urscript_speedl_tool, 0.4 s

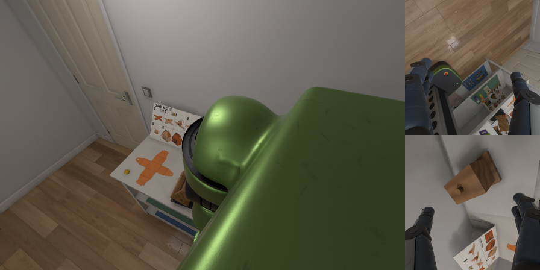R 205 711 539, 14 87 48, -50 48 -72, 126, tips 0 -75 145, 12 74 146, -12 74 146. L -545 790 -488, -22 86 46, -44 -50 75, 126, tips 0 75 145, 12 -74 147, -12 -74 147. Base. Head -67 46. Camera 1816, 0 72 70, 100 0 0

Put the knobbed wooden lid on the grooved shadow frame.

halt
